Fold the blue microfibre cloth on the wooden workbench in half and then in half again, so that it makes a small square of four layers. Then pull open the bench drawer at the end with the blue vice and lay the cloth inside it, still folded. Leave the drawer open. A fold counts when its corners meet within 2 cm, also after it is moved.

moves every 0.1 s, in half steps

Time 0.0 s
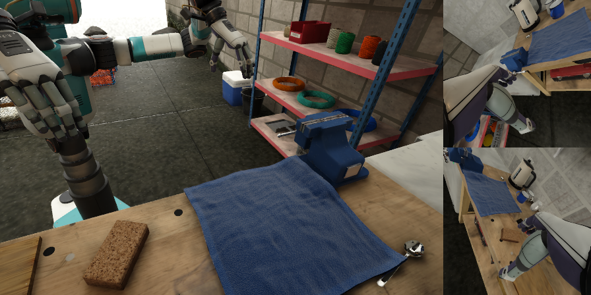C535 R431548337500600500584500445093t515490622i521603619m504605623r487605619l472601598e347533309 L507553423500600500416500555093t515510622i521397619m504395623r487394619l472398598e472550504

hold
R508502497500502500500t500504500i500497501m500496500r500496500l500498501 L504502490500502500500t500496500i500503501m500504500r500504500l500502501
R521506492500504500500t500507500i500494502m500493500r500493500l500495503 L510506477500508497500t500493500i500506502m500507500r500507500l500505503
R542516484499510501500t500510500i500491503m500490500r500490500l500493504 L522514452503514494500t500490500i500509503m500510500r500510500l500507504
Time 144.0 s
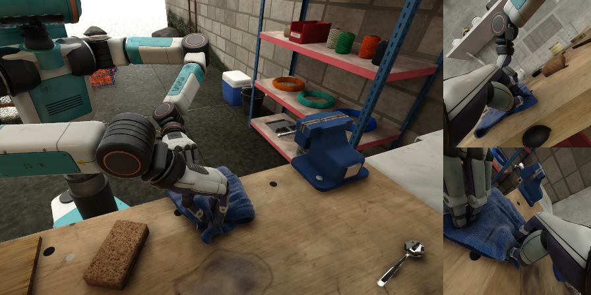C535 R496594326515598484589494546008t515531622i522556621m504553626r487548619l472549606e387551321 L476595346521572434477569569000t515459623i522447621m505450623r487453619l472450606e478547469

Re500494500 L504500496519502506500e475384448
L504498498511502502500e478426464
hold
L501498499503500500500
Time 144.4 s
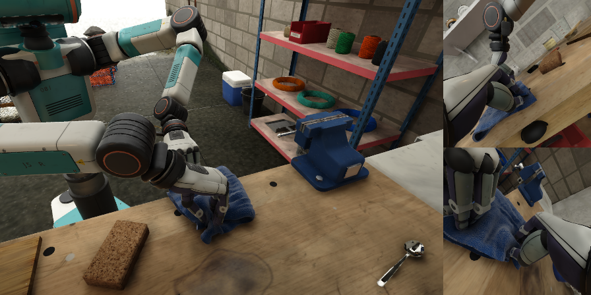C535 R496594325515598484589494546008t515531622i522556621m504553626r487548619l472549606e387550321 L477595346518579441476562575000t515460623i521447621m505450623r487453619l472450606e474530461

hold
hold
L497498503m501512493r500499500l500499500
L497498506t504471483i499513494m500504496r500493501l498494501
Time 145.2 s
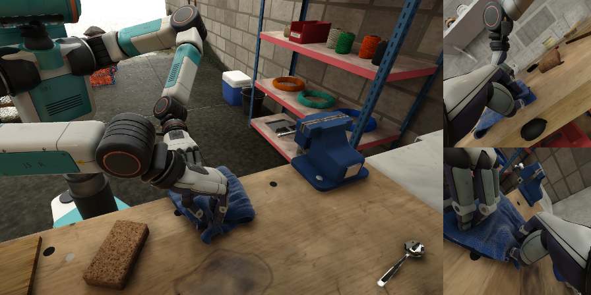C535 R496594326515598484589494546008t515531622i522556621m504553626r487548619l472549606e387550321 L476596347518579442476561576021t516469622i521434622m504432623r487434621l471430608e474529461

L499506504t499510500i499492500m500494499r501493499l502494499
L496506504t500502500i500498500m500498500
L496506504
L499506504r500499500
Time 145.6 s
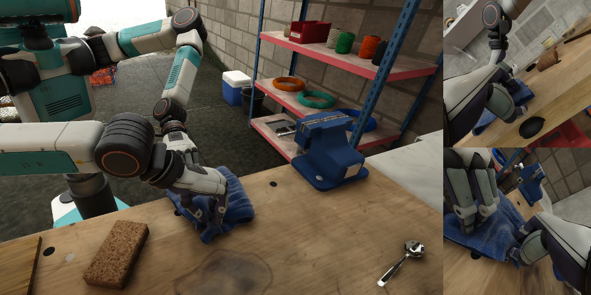C535 R495594325515598484589494545008t515531622i522556621m504553626r487548619l472549606e387550321 L476598348518579442477561576037t515479622i521426623m504426623r488427620l473425608e474531462

L500506506497500500500i500501500
L500504506496500499500
L500506506491500498500
L497508506487498496500m500501500
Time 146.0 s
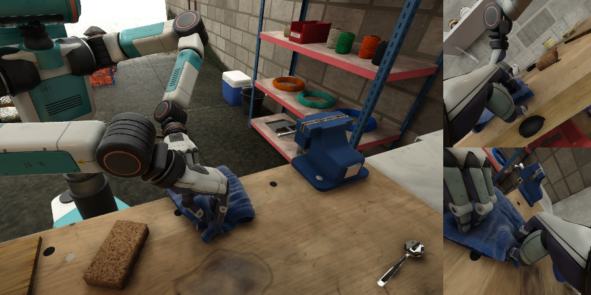C535 R496594326515598484589494546008t515531622i522556621m504553626r487548619l472549606e387550321 L476599349518577439477564573037t515478622i521427623m504426623r488426620l473425608e475534464

L497508506483496495500
L495508503481496494500
L494510500478494491500
L496508499475492491500
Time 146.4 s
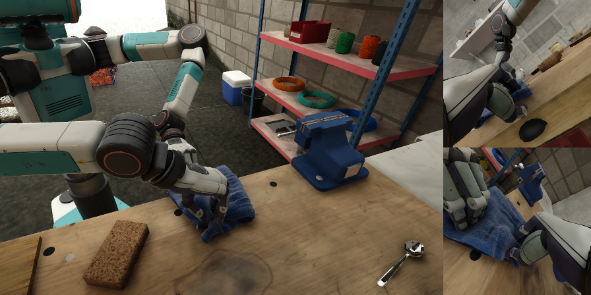C535 R496594326515598484589494546008t515531622i522556621m504553626r487548619l472549606e387550321 L476600349525566429478575562037t515478622i521427623m504426623r488426620l473425608e477545465

L496506499474494493500e504568504
L497506497474494490500m500502500e502576507
L500506500478492491500r499501499
L499504499483494492500
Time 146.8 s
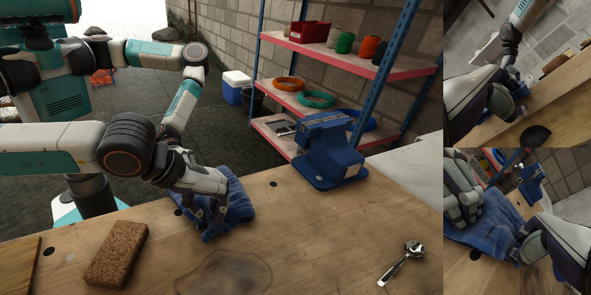C535 R496594326515598484589494546008t515531622i522556621m504553626r487548619l472549606e387550321 L476601348533550420480586546036t515478622i521427623m504427623r488426620l473425608e478558466

L497502497490496496500
L500500500
Lr501500500
hold
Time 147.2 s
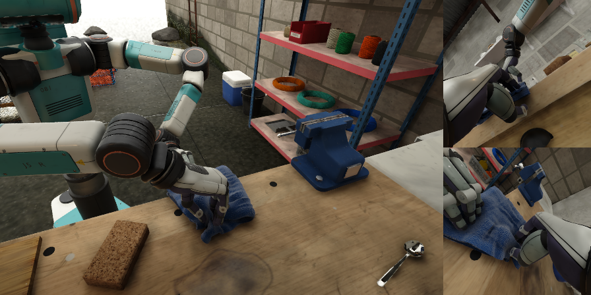C535 R496594325515598484589494546008t515531622i522556621m504553626r487548619l472549606e387550321 L475601348535546418481589542036t515478622i521427623m504427623r488426619l473425608e477561465

hold
hold
Lr500500501
hold
L500500500
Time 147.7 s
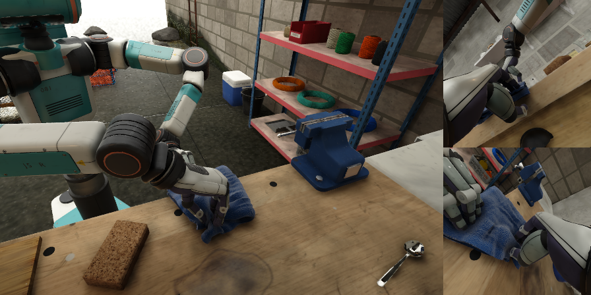C535 R496594325515598484589494546008t515531622i522556621m504553626r487548619l472549606e387550321 L476601348535546418481589542036t515478622i521427623m504427623r488426620l473425608e477561465

R497498500 Lm499501499
L500500500
hold
hold
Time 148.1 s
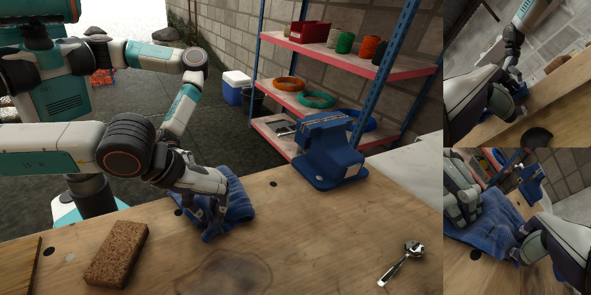C535 R495594326515598484589494546008t515532622i522556621m504553626r487548619l472549606e387550321 L476601348535546418481589542036t515478622i521427623m503427622r488426620l473425608e477561465

Lm500501500
R500500500 Li500498500m501500500r500502499
L501500496500502500500t500497500i500502500m501503500r500505499l500504500
L500498492500506500500t500495500i500503500m501504500r500506500l500505500
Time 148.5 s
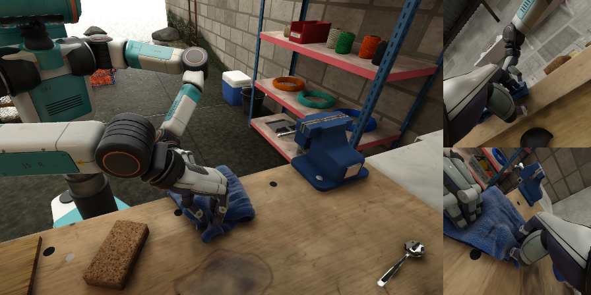C535 R495594325515598484589494545008t515532622i522556621m504553626r487548619l472549606e387550321 L476601348535546418481589542037t515478622i521426623m504427622r488427619l473425608e477561465

L500496492499506499500l500505500
L501496493497506497500t500496500i500503500m500504500r500504500l500506500
L501496496500504500500t500497500i500503500m500504500r500506500l500506500
L503494497507504504500t500497500m500504500r500506500
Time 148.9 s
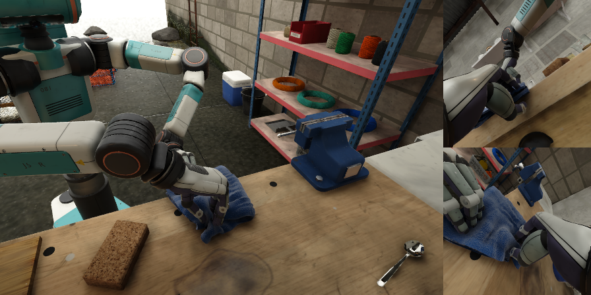C535 R496594325515598484589494546008t515532622i522556621m504553626r487548619l472549606e387550321 L476601346531545417484589542027t515473622i521431623m504432623r488433620l473433608e477561465

L501490499514504505500t500496500i500503500m500504500r500506500l500505500
L500490500519504506500i500503500m500504500r500506500
L501490499523504510500t500496500i500503500m500504500r500506500l500504500
L500488497527504511500t500496500i500503500m500505500r500507499l500504500
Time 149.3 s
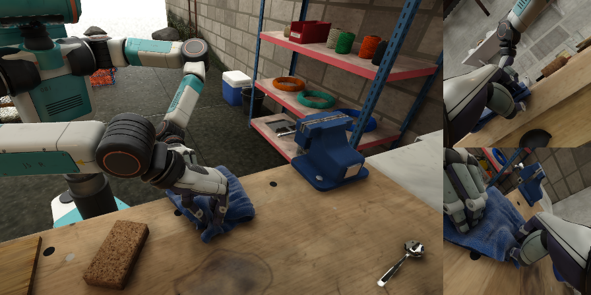C535 R496594325515598484589494546008t515532622i522556621m504553626r487548619l472549606e387550321 L476599346526558423481581555019t515469622i521434623m504436623r487439620l473438608e478553466

L500486497527502508500t500496500i500503500m500505500r500507499l500504500
L500488497525502509500t500496500i500503500m500505500r500507499l500504500
L501488496519500506500t500496500i500504500m500505500r500506500l500504500
L501490496513500504500t499496500i500504499m500505500r500506500l500505499
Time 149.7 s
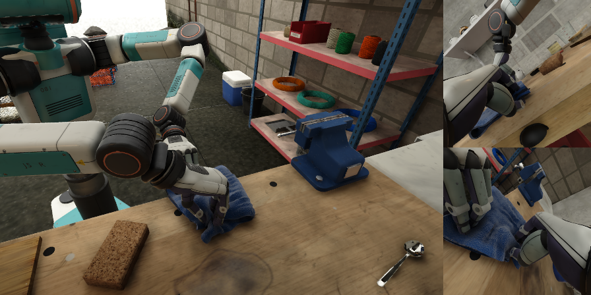C535 R496594325515598484589494546008t515532622i522556621m504553626r487548619l472549606e387550321 L476597346521571433477570568011t516465622i521437623m504440623r487445620l473442608e477540464

L501492496507500501500t499496500i500504499m500506500r500506500l500505499
L501494496t500501500m500506500r500506499l500504499
Lt500500499i500500501m500506499l500501500
Lm500506499l500501500
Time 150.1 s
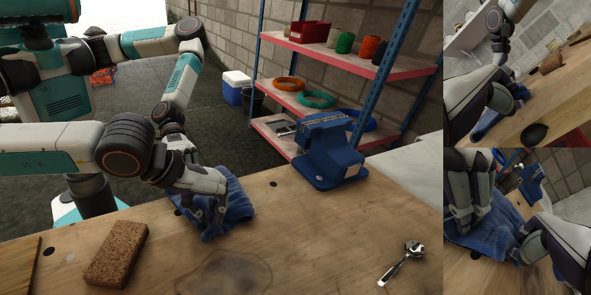C535 R495594325515598484589494546008t515531622i522556621m504553626r487548619l472549606e387550321 L476596345520575437477566571007t515466623i521441622m504447624r487451620l472448607e476537463

Lm500506499l500503500
Lt500498500i500502500
L501500501i500504499
Li500505499
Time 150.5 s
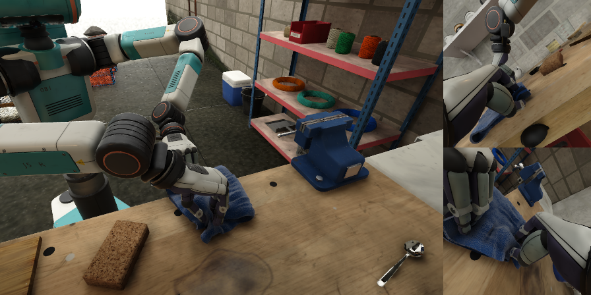C535 R495594325515598484589494546008t515531622i522556621m504553626r487548619l472549606e387550321 L476596345521575437477567571006t515467623i521441622m504450624r487452619l472450606e476537463

L500500500i500504499
hold
Li500504499
Li500504499
Li500504499
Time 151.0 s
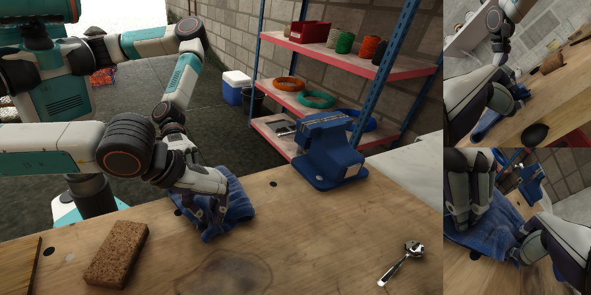C535 R496594326515598484589494546008t515531622i522556621m504553626r487548619l472549606e387550321 L476596345521575437476567571004t515467623i521447620m504450624r487452619l472450606e476537463

Li500504499
Rt506540479l501499500 Lt501488496m500505498
Rt504533484i498483493m501489493r500505501l500503501
Rt501512495i499501499m500505497r499516502l498513502 L500498500t501487496i500503499
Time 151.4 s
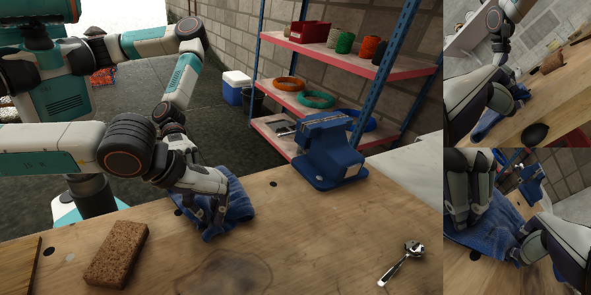C535 R496594326515598484589494546009t514532622i519557621m505554625r487550619l472551606e387550321 L477596345521575437476567571002t514466622i521448620m503450624r487453619l472450606e476537463

Rt500492500i501516501m500516497r500523501l498522502 Lm501505498
R500500500t500487501i502516502m499520498r500519500l500523501 L500500500t502487496i499504498
R500500497t501485501i502516501m500517498r501511499 L499500499t502486495i499505498m501506497
Ri502512500m500509499r501507499l501509499 Lt502485495i499506498
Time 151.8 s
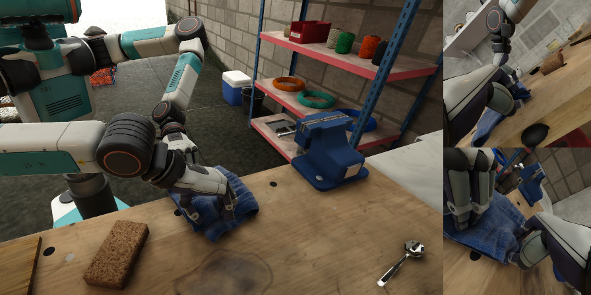C535 R496594325515598484589494546039t515520622i521574623m504575623r487572620l471575608e387550321 L476595345521575437477567571001t514465622i521448620m503450624r487453619l472450606e476537463

Rt500497500i502509500m500502500l501504499 L499500499t502484495m501507497
Rt500501500 Lt502483494i499508497
Ri500502500r500501500 Lt502482493
Ri500499500l501500500 Lt503481492i499509497m501508496
Rt500504500i499500500m500499500r500498500l500498501 L500500500t503479492
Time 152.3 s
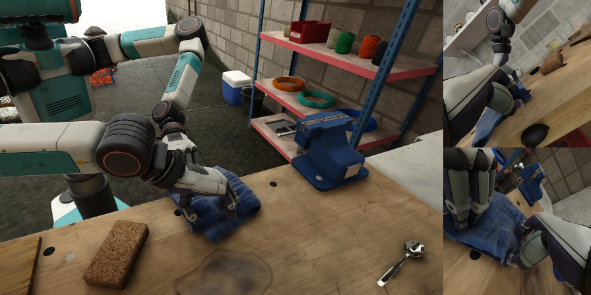C535 R495594325515598484589494545043t515520622i522580623m504575623r488575620l472578607e387550321 L476595345521575437477567571001t514464623i520448620m503450624r487453619l472450606e476537463

Rt500509498i499496500m500498499r500497500l500497501 L500498500t503478491i500510496
Rt501512497i499494500m500497499 Lt503477491i500510496m502509496
Rt501509498r500498500l500497500 L500498500t504476490i500511496
Rt500503500i500497500m500498500r500498500 L500498500t503476489i499512495m502509495
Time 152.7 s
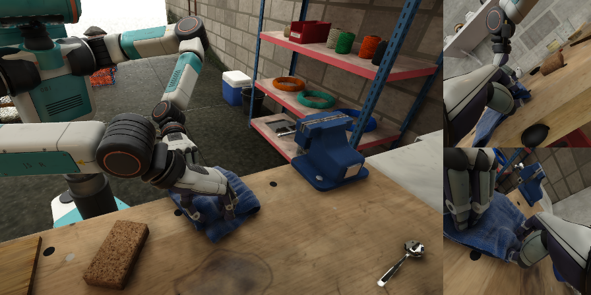C535 R496594326515598484589494546031t515528620i521577623m504573622r488573620l472575608e387550321 L476595345521575437477567571000t514464623i521448620m503450624r487453619l472450606e476537463

Rt500499501r500497500l500497500 L500496500t503474488i498513495m502510495
Rm500499501 Lt503472487i498514494
Rt500498501r500498500l500498500
Rm500499500r500498500l500498500 Lt504471486i501515494m500511494
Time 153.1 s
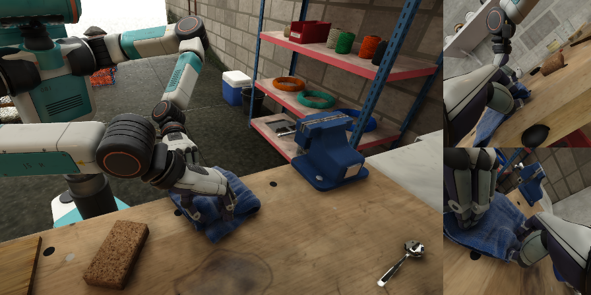C535 R496594325515598484589494545029t515529621i521575623m504572623r488570620l472572608e387550321 L477595345521575437477567571000t514463622i517448620m506449625r487453619l472450606e476536463

R499498499m500498500 Lt505470485m499512494
R500488500 L501500501t504469484i501516493
R497474500l500499500 Lt503468483m497513493
R490466499501500499500r499499500 Lt503467482i496516492
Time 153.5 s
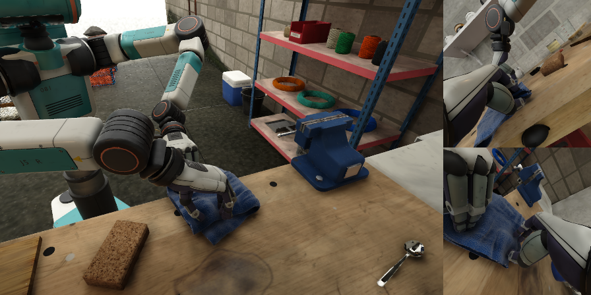C535 R495591325515598484589494546029t515528622i521575623m504570623r488568619l472570608e387549321 L477595345521575437476567571000t516463623i522449620m508448625r487453619l472450606e476536463

R482464500505498497500t500494500i500498500m500504500r499506500l500506500 Lt504466482i497517492m497514493
R470468497514496488500t500492500i499500500m500506500r500508500l500508500 Lt504465481i497518492m500514493
R461476495522496479500i500501500m500505500 Lt504465480i497519491
R452484494527494476500i500501500 Lt504463478i497520490m500514492
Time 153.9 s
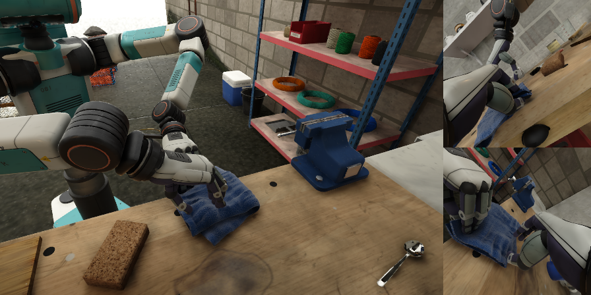C535 R490585325524597494587482546038t515521622i521575623m504575623r488575620l472577607e378550316 L477595345521575437476567571000t516462622i522448620m505450625r487453619l472450606e476536463

R446490497528492474500e419542465 Lt505462478
R446496497528492472500e419546470 Lt505461477i497521489m501514492
R449498497528492472500e427556480 Lt506461476i498522489
R450502498528492474500 Lt506461475
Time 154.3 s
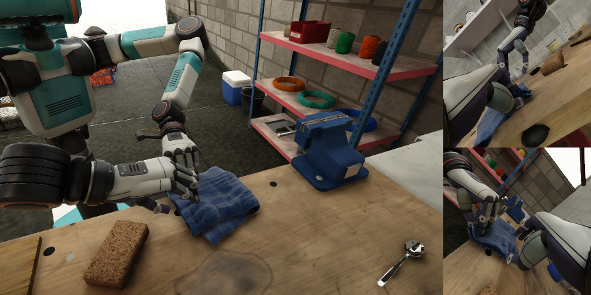C535 R479583325543589516577454545040t515520622i521575623m504575623r488576620l472577607e360561309 L477595345521575437476567571000t516461622i522447620m504450624r487453619l472450606e476537463

R449502500527492476500 Lm501514492
R459504501522494482500 L500498500
R473504497515498487500 L500500497
R487502499
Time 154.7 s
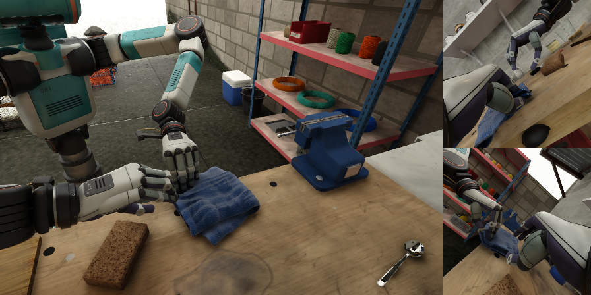C535 R470583326555577531567437539040t515520622i521575623m504575623r488576620l472577607e350572308 L477595345521575437476567571000t516461622i521447620m505450624r487453619l472450606e476537463

R494500500
R499500501501498501500
hold
hold
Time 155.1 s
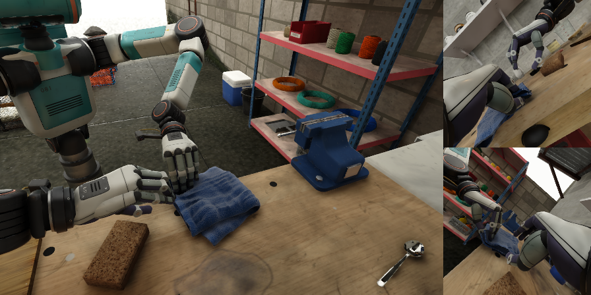C535 R470583325555577532567436538040t515520622i521575623m504575623r488576620l472577607e349572309 L476595345521575437477567571000t516461622i521447620m505450624r487453619l472450606e476537463

hold
R503498503
L500496503
R496498502 L500486503496500499500
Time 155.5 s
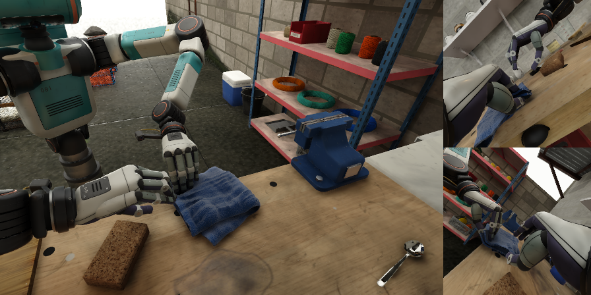C535 R470583326555577533567436538040t515520622i521575623m504575623r488576620l472577607e349572309 L476595345520575437477567571000t516461622i521447620m505450624r487453619l472450606e476536463

R499498499 L503474503487502496500
R504500501 L506460505480504495500
L506448508478504494500
L505444507481502494500
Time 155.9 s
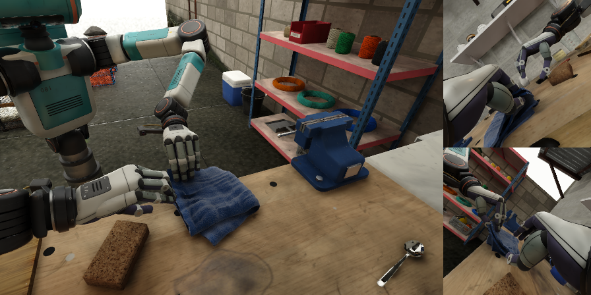C535 R470583326555577533567436538040t515520622i521575623m504575623r488576620l472577607e350573309 L477586346521565427481576562000t516461622i521447621m505450624r487453619l472450606e477540469

L502444504486502495500
L500442506490502496500
L499444507493500499500
L499456504493500499500
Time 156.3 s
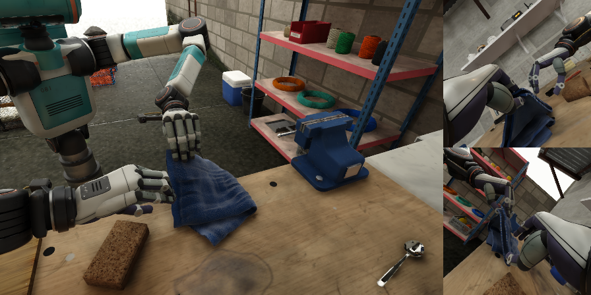C535 R470583326555577533567436538040t515520622i521575623m504575623r488576620l472577607e350572309 L478575347523559422483581556000t516461622i521447621m505450624r487453619l472450606e477537473

L499472501m501515492
L499486501
hold
L500498500
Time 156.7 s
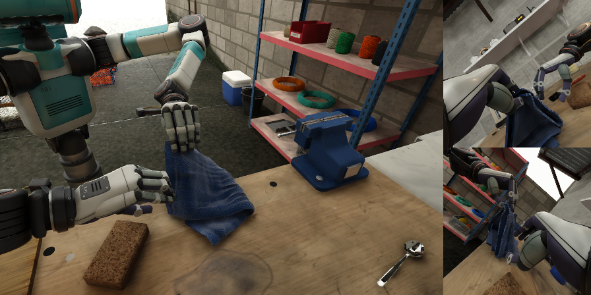C535 R470583326555577533567436538040t515520622i521575623m504575623r488576620l472577607e350572309 L478569347523557421483582554000t516461622i521447621m504450624r487453619l472450606e476536474

hold
hold
R499498501
L500500500
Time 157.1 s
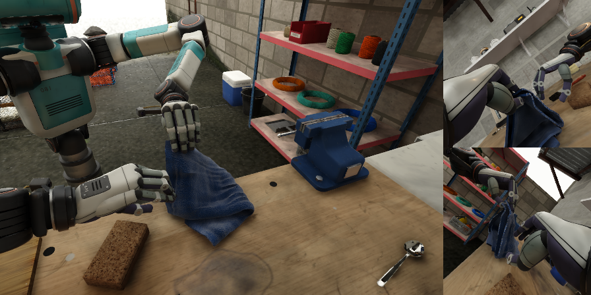C535 R470583326555577533567436538040t515520622i521575623m504575623r488576620l472577607e350572309 L478569347523557421483582554000t515461622i521447621m504450624r487453619l472450606e476536474

R499500499 L500500500
hold
L497498500
hold
